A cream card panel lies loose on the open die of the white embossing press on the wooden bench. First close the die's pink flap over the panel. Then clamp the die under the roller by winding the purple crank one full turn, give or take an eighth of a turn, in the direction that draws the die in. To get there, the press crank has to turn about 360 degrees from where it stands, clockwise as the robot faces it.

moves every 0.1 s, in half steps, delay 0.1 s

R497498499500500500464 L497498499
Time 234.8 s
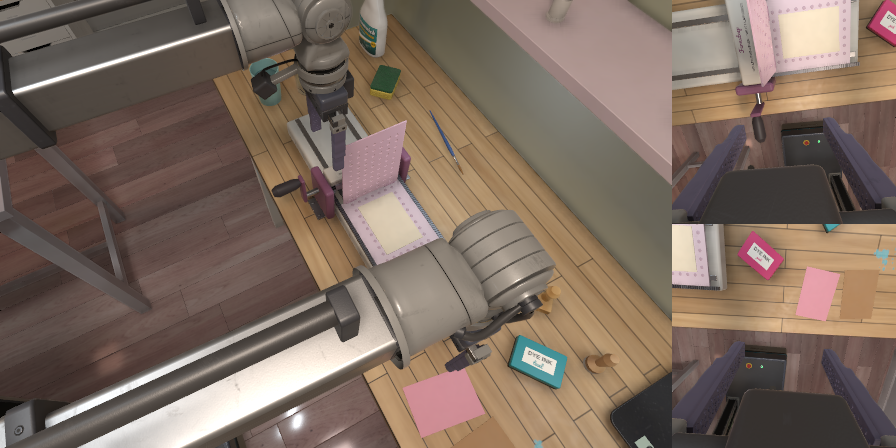C563 R526633277500600500542500409080e503571266 L490633354500600500542500409080e467571343

R497498511503498497500 L497498503503500495500
R494496529508496493500 L492496509505500488500
R487494560517494486500 L484494517510500478500
R482490591525490480500 L479486527517498466500
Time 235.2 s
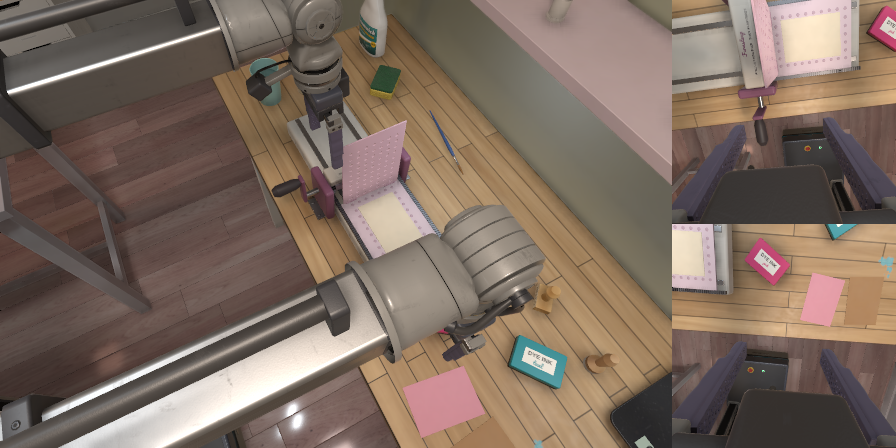C563 R526633281503600504543502410072e501571267 L490633355505600502542500409080e465571343

R475482615532486473500 L472476532522498456500
R470472625537486470500 L468464531522498451500
R466464626539486469500 L466452525524500449500
R462456621537484470500 L465442521524500451500
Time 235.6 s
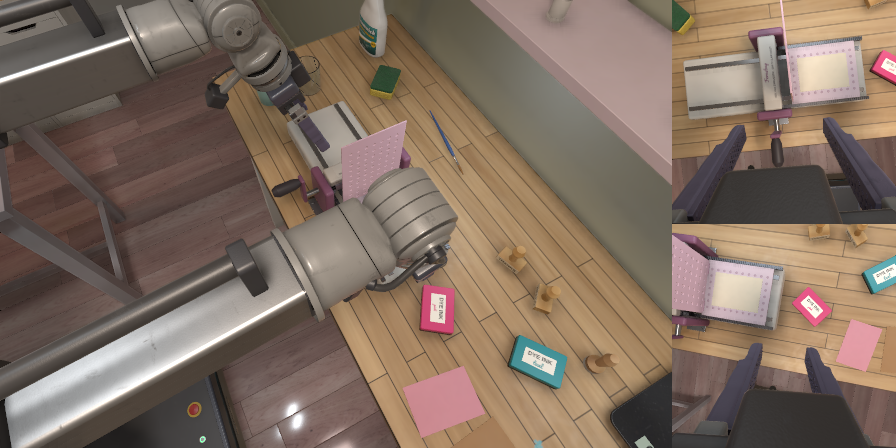C563 R519629308522592531555515418044e484571276 L483627362540590519543500410080e436571338

R457448616537484470500 L461432516524498451500
R452440609539484469500 L457422511522498449500
R445430605539484469500 L449412505524498449500
R440424598539486469500 L442404497524498451500
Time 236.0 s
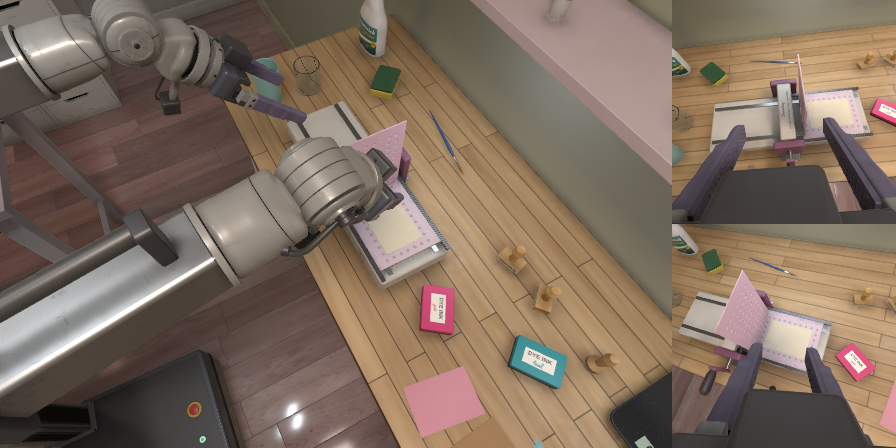C563 R511619329534577554566521428044e471571280 L476614365565569532544500410080e417571333

R436422589537486470500 L438402490522498451500
R436420577535486472500 L437404486522500456500
R443430560530488476500 L448420487518500465500
R461450537520492483500 L465444490511500476500
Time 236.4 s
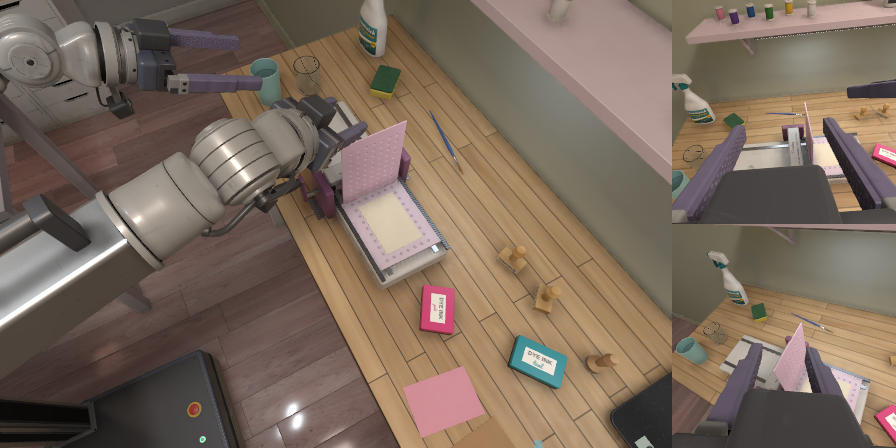C563 R497604347541552575577524441044e455571284 L463595363582539541545500410080e393571324

R479472519512494490500 L483468493506500486500
R492488507
hold
hold
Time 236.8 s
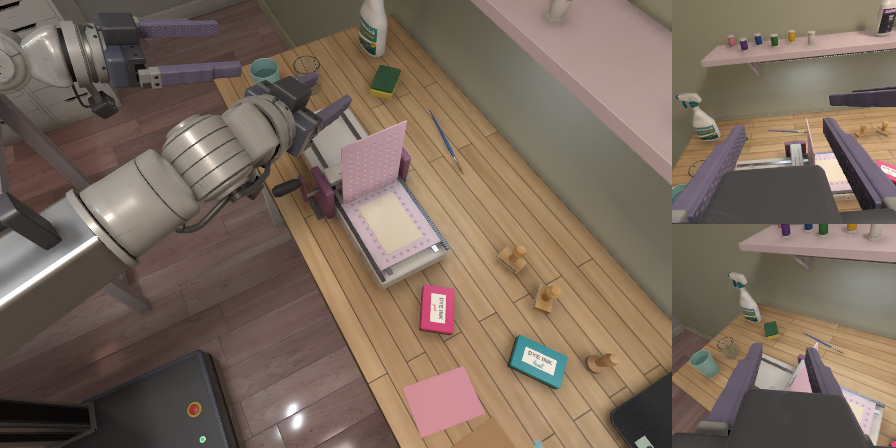C563 R493599351541545579581523445044e449571284 L459590362585530543545500411080e385571321

L499498498
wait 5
R499502498 L499502498
R499510498e500512500 L499510498e500512500
R499520498e500522500 L500520500e500522500
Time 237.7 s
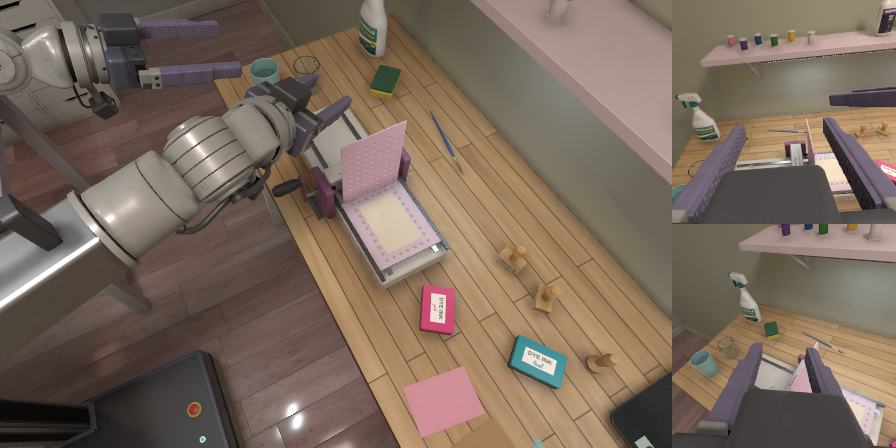C563 R493599351541545579581523445044e449571284 L459590362585530543545500411080e385571321

R499528498e500530500 L500530500e500530500
R500536500e500538500 L500536500e500538500
R500544500e503542501 L499544498e500542500
R500552500e503546501 L499552498e502546499
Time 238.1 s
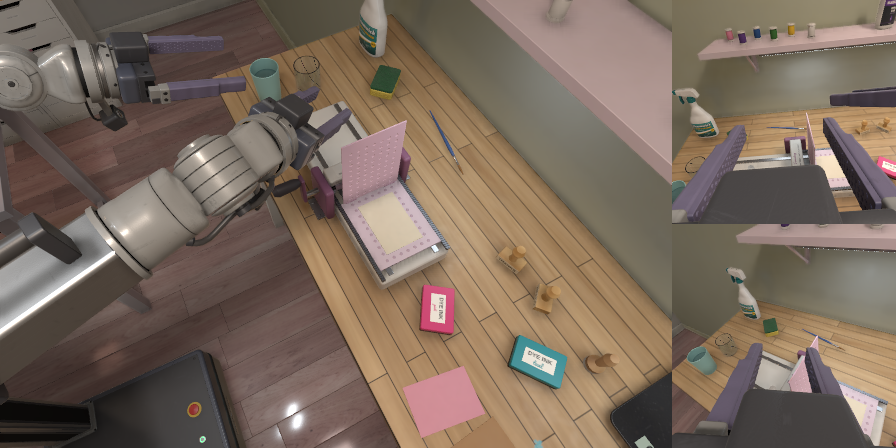C563 R493606351541545579581523445044e449577284 L459597362585530543545500411080e385577321

R499558498e503546503 L499558498e503546501
R499556498e503546501 L499554498e503546501
R499548498e500546500 L500548500e502546499
R499548498e500544500 L500548500e502544499
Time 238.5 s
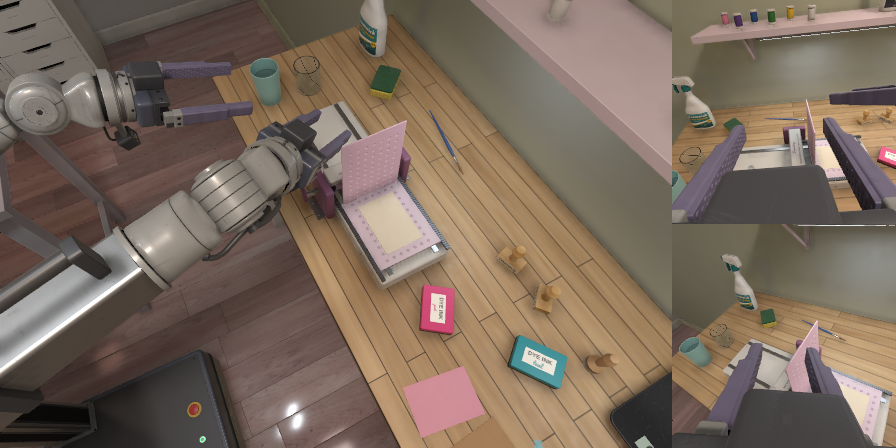C563 R493617351541546579580523445044e449587284 L459608362585532542545500411080e386587321

R499548498e500546500 L499548498e500546500
R500548500e500546500 L499548498e499546498
R500548500e500546500 L499548498e500546500
R499548498e500546500 L500548500e500546500
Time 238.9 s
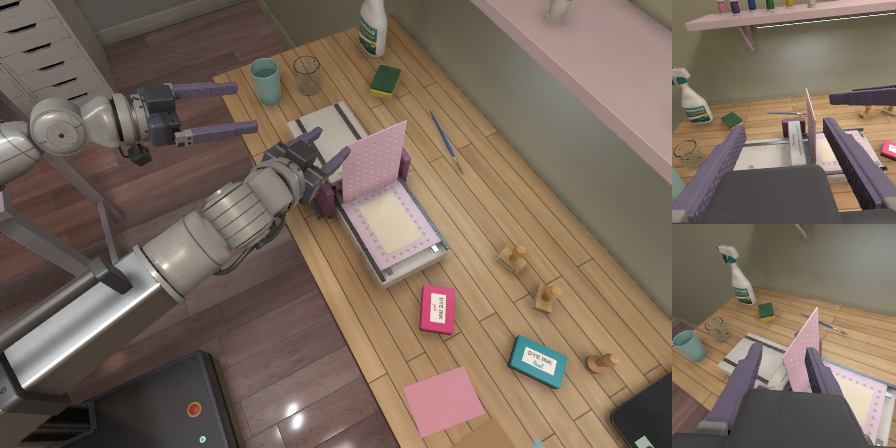C563 R493627351541546579580523445044e449597284 L459618362585531542545500411080e386597321

R499548498e500544500 L500548500e500544500
R499548498e500546500 L499548498e500546500
R500548500e501546502 L499548498e500546500
R500548500e501544502 L499548498e500544500
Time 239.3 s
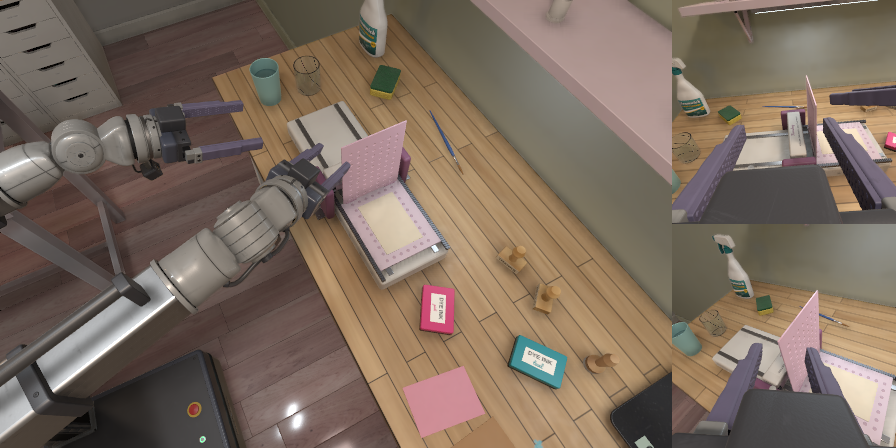C563 R493638351541546579580523445044e449609284 L459629362585531542545500411080e386609321

R499548498e500544500 L500548500e502544499
R499550498e502544499 L500550500e502544499
R499550498e502546499 L499550498e502546499
R500552500e503546501 L499550498e500546500
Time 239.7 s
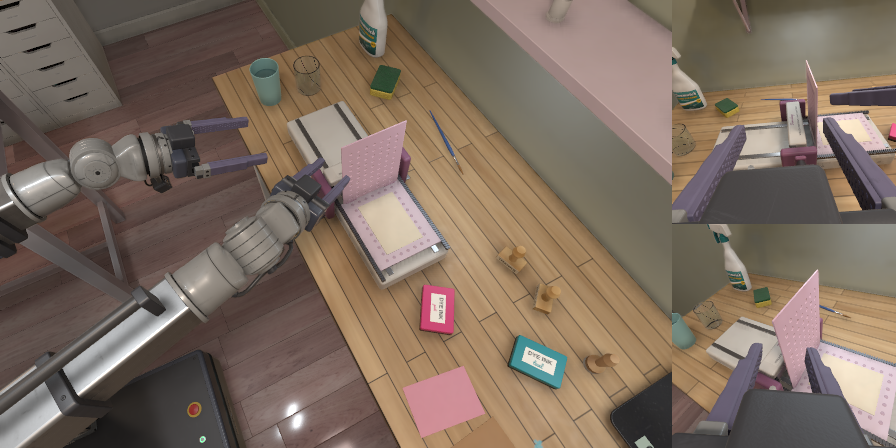C563 R493647351541546579580523445044e449617284 L459638362585532542545500411080e386617321

R500548500e500544500 L499548498e500544500
R499546498e500544500 L500546500e500544500
R499548498e500546500 L500548500e500546500
R499550498e500546500 L500550500e500546500
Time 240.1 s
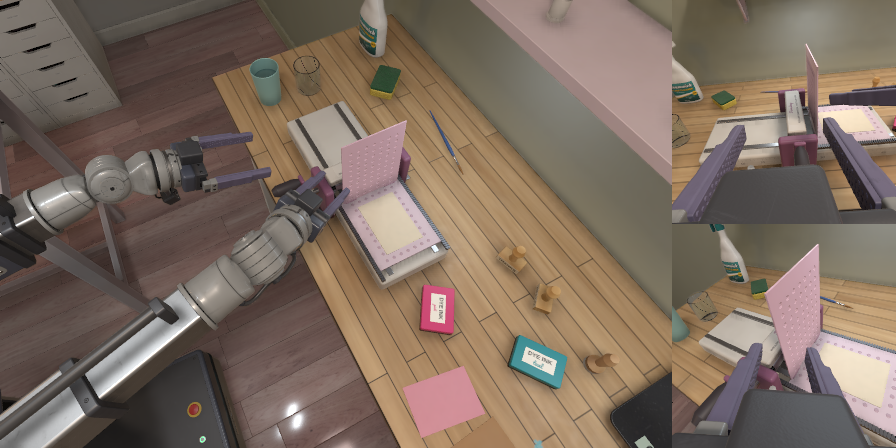C563 R493657351541546579580523445044e449627284 L459648362585531542545500411080e386627321

R500550500e501546502 L499550498e500546500
R500548500e500546500 L499548498e499546498
R499544498e499546498 L499544498e499546498
R499536498e499544496 L500536500e497544499
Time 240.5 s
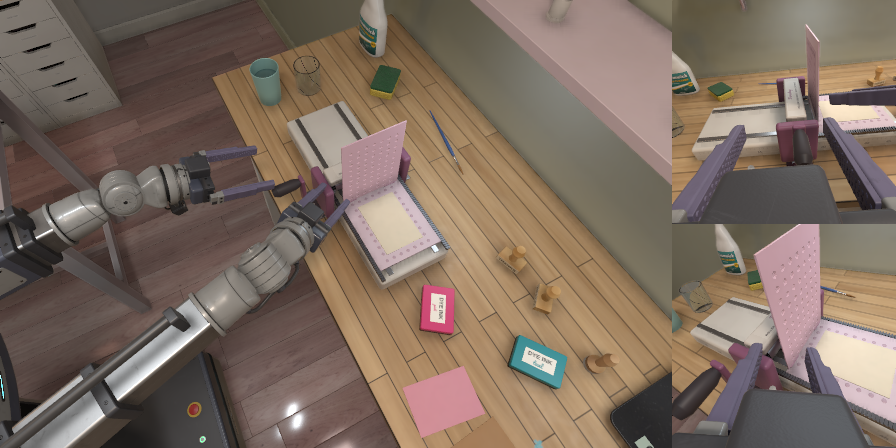C563 R493667351541546579580523445044e449637284 L459658362585531542545500411080e386637321

R499526498e499534498 L500526500e497534499
R500516500e500520500 L499516498e499520498
R500506500e500508500 L499508498e499508498
hold
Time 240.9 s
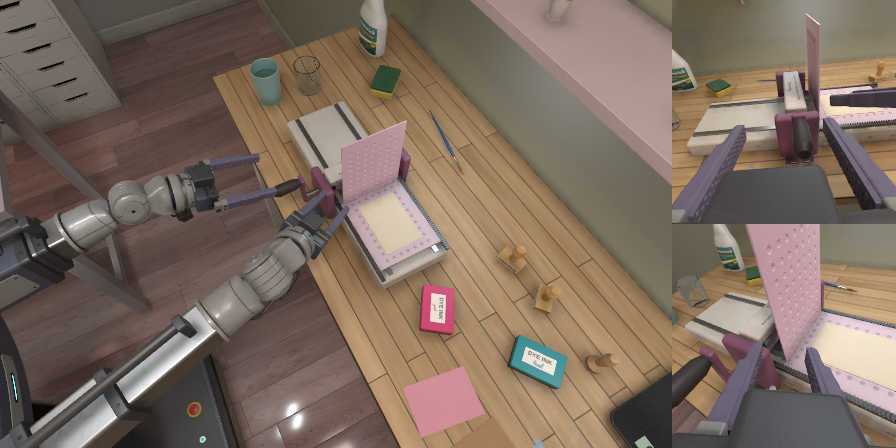C563 R493672351541544580581523445044e449644284 L459663362585530543545500411080e385644321

hold
R500498500 L499498498500500500474
R504498507 L499496498495498497500
R512496517502500499500 L499494498489498493500
R521494533 L500492500479496488500
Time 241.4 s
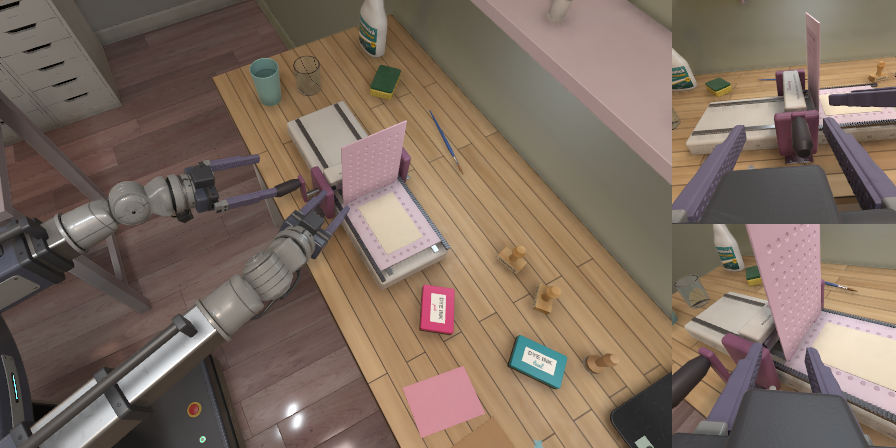C563 R493672351541544580581523445044e449644285 L459663362585530543545499411080e385644321

R529492545504500499500 L500488500471494482500
R535490552504500501500 L502486499466494477500
R538486549509500503500 L501484497464494478500
R537476518522504518500 L503484497464494478500
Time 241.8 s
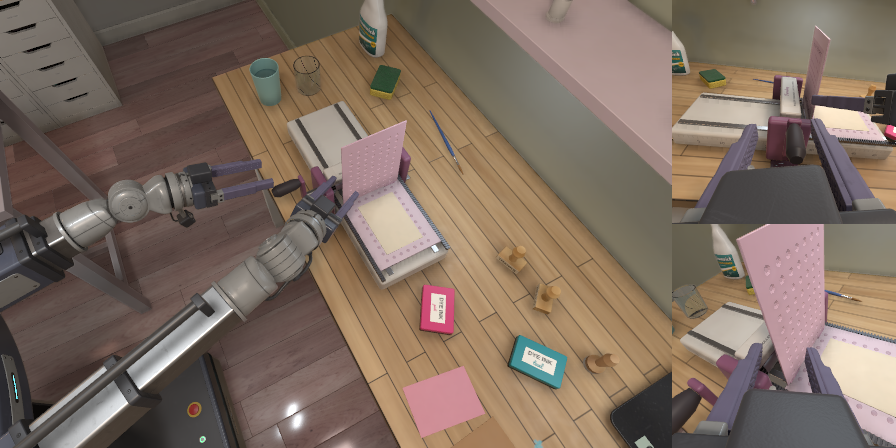C563 R499671360541543581581524446044e455644293 L459662362587527540547476415054e385644322

R535468479533506534500 L503482497466494477500
R539468444537506545500 L503480497466494477500
R541476431533504551500 L501480497463496476500
R541490424525504555500 L501480497463496476500
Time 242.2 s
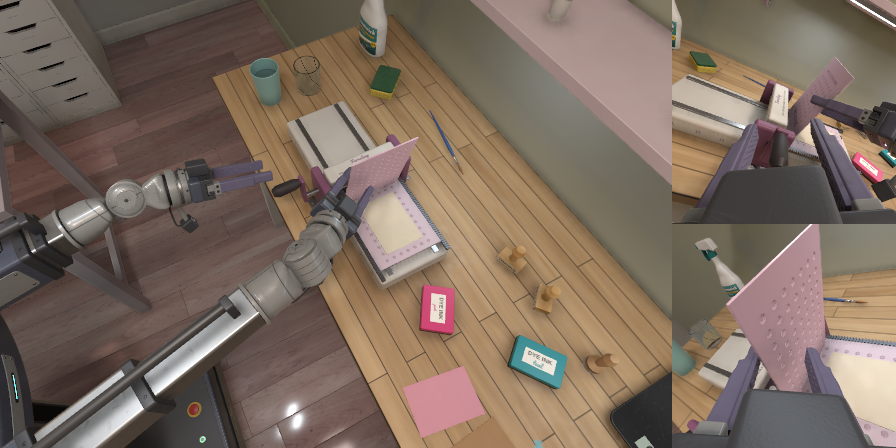C563 R508666356534534588568556452044e469644284 L460658361590521538543444429054e384644323

R543504424516504558500 L504478499466496477500
R544522426506504559500 L504478499466496477500
R544536428497506558500 L504478499463496476500
R541550435486508557500 L504478499463498476500
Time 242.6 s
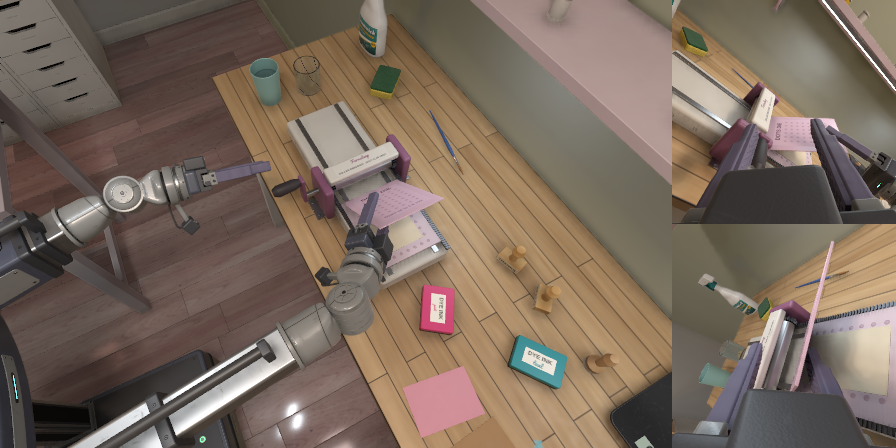C563 R516667343524536590541580457044e480644273 L461655361592516536534424445054e383644324

R538564442477510555500 L504476499465498475500
R533574456467508544500 L504476499466498477500
R523576468461504529500 L504476499464498478500
R516562476464500518500 L504476499463498476500
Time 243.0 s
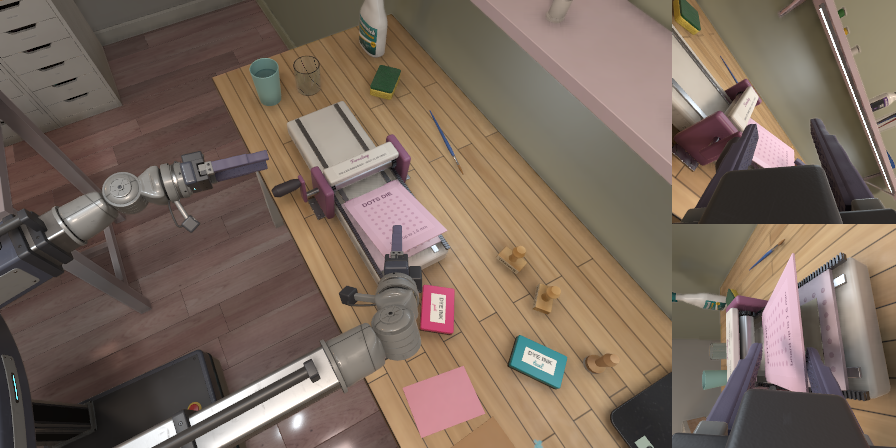C563 R525682330511560580504580440044e497644270 L462650361594508534518406472054e384644325

R509542482473498508500 L504476499466498477500
R505522488484498503500 L504476499466500477500
R500508494 L504476499463500476500
R499502496498500501500 L506474498463500476500
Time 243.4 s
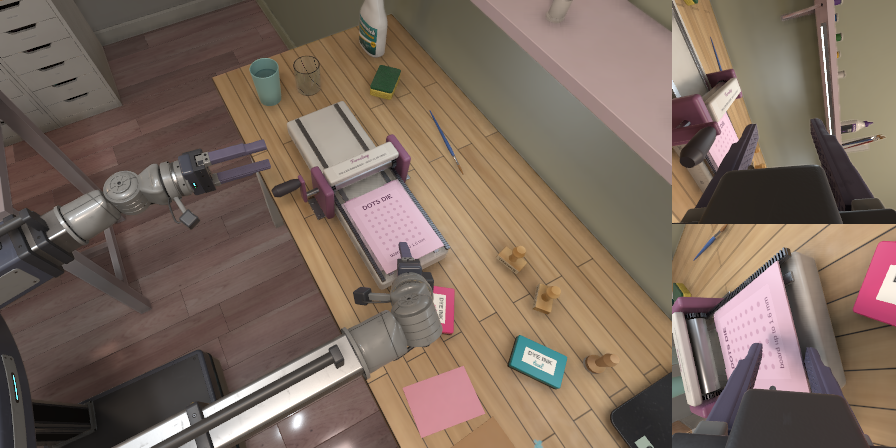C563 R527690327506572569500569428044e501644272 L463646361594502534504400494054e384644325

R499500496498500501500 L506474498463502476500
R501500497 L506476498464502478500
R501500497 L504478501464502478500
R501500496 L506476498464502478500
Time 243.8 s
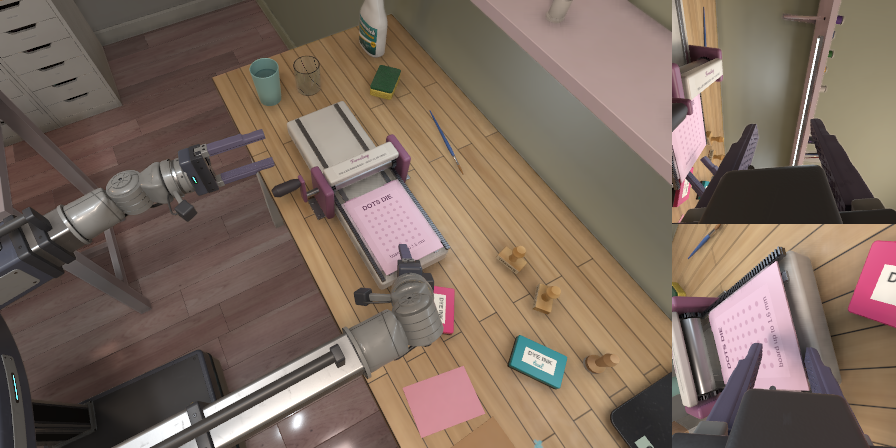C563 R527690326506573568500568427044e501644273 L464641361594495533487403521054e385644325

R500498492500500500500 L506476500463502476500
R499498484 L506478500464502478500
R494494475502500499500 L506478500464504478500
R470488459506500498500 L506478498464504478500
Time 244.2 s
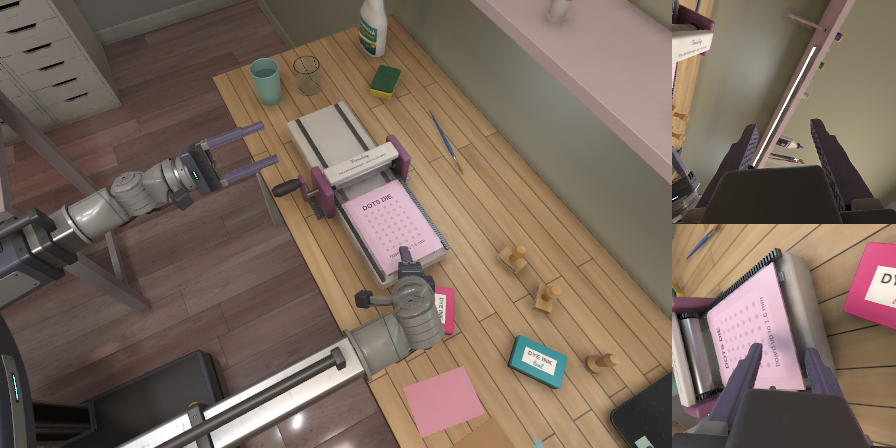C563 R527691324506573568500568427044e501645270 L466637361593487535470418549054e388645325

R445482444510500499500 L506480498464504478500
R422476432512500498500 L506480498464504478500
R408474428514500498500 L508480500464504478500
R402472428515500500500 L508482500464506478500
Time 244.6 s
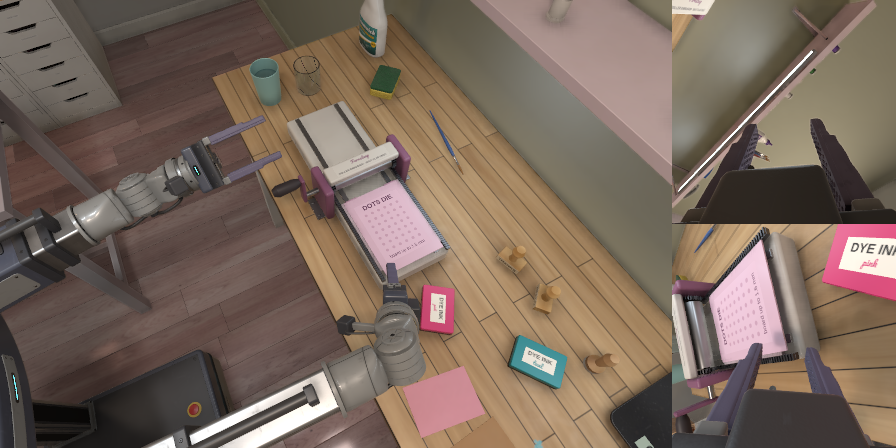C563 R518688314507569572501572431044e491645258 L467634361592482536461437567054e389645324

R402472428515500500500 L506484500464506478500
R403474430514500498500 L506486500464506480500
R408476432512500498500 L508486500467506481500
R427480447510500499500 L506490500474504485500
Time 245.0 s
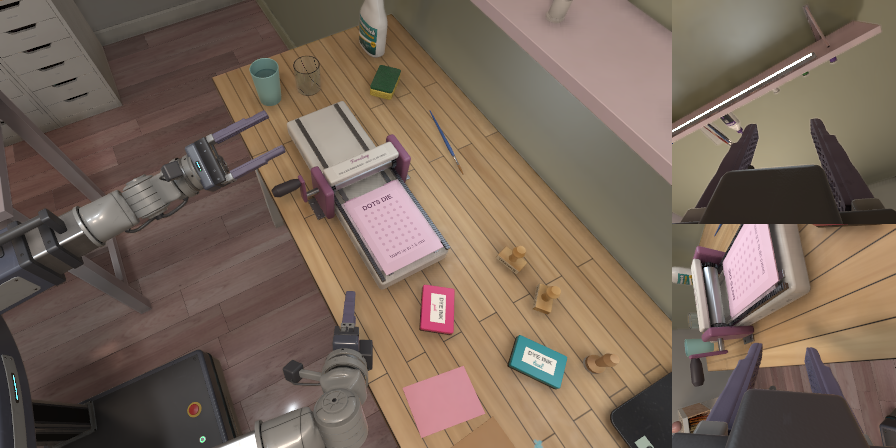C563 R495682297508560580502580440044e464645236 L469630361590477538456467584054e393645324

R451486465506498500500 L504492501484502490500
R478492484 L501496502492500496500
R494496494 L500498500
R500498500500500500500
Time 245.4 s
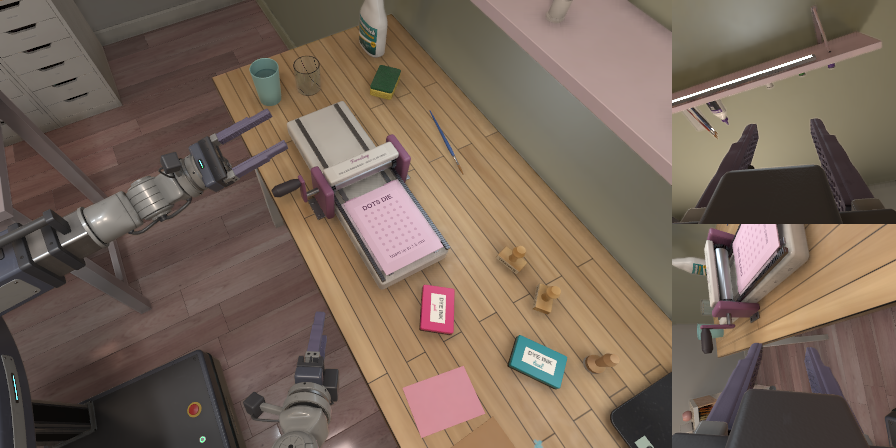C563 R486680290508556582502583444044e458645231 L470629361589475539456478587054e394645323

hold
hold
R500506500e500508500 L500504500e501508502
R498516501e500518500 L500516500e501518502
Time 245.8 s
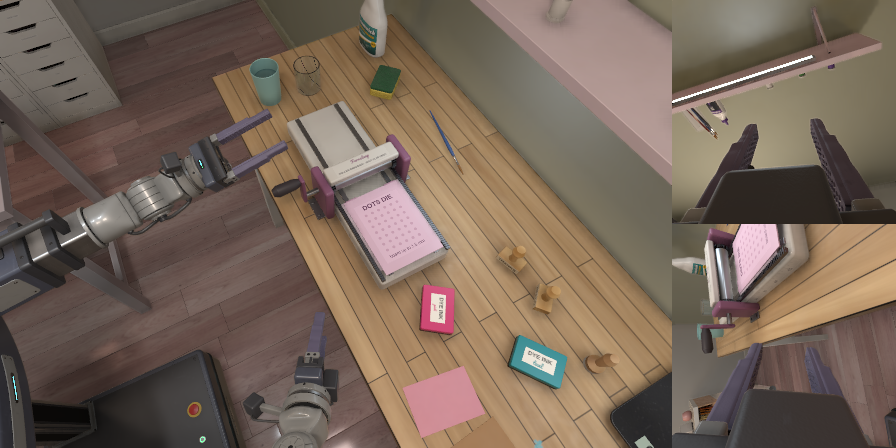C563 R486680290508556582502582443044e458645231 L470630361589475539456478587054e394645323

R498528501e500532500 L500528500e501532502
R500540500e500538500 L498540501e498538501
R500550500e501544502 L498550501e498544501
R500560500e501546504 L500560500e498546501
